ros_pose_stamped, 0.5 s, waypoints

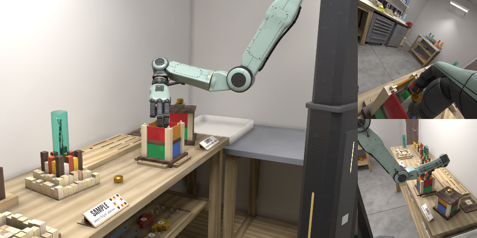R 418 339 124, -11 9 -99, -72 68 14, 26, tips 19 31 149, 31 76 150, 8 78 150, -13 48 80. Base. Camera -707 1273 467, 73 -65 -21, -67 -74 1
pose: {position: {x: 0.4177, y: 0.3394, z: 0.1242}, orientation: {x: 0.397, y: -0.915, z: -0.064, w: 0.030}}
gripper: {position: 0.0264}
thumb: {thumb_x: 0.0192, thumb_y: 0.0315, thumb_z: 0.1487}
index: {index_x: 0.0307, index_y: 0.0760, index_z: 0.1504}
middle: {middle_x: 0.0079, middle_y: 0.0780, middle_z: 0.1500}
ring: {ring_x: -0.0132, ring_y: 0.0484, ring_z: 0.0797}
base: {forward: 0.0000, left: 0.0000, turn_left: 0.000}

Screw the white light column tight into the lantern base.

pose: {position: {x: 0.4173, y: 0.3398, z: 0.1237}, orientation: {x: 0.397, y: -0.915, z: -0.064, w: 0.030}}
gripper: {position: 0.0235}
thumb: {thumb_x: 0.0191, thumb_y: 0.0323, thumb_z: 0.1485}
index: {index_x: 0.0305, index_y: 0.0701, index_z: 0.1493}
middle: {middle_x: 0.0079, middle_y: 0.0724, middle_z: 0.1497}
ring: {ring_x: -0.0133, ring_y: 0.0486, ring_z: 0.0790}
base: {forward: -0.0005, left: 0.0000, turn_left: 0.001}
